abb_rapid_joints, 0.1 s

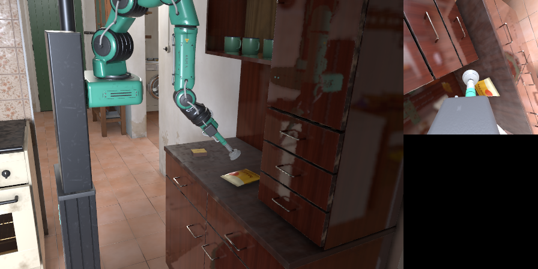R joints 49 27 39 113 -34 -42 98, 412 -247 152, 65 -17 -74, -68 32 -66, 40. Torso joints 914. Camera -168 -1132 562, 43 85 -31, 90 -44 4
MoveAbsJ [48.9,27.4,39.1,113.4,-34.5,-42.0,98.0], vmax, fine, tool0;
g_MoveTo 40.0;
Set_torso [914.0];

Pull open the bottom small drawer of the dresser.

MoveAbsJ [56.8,39.3,40.6,102.7,-45.2,-52.7,97.5], vmax, fine, tool0;
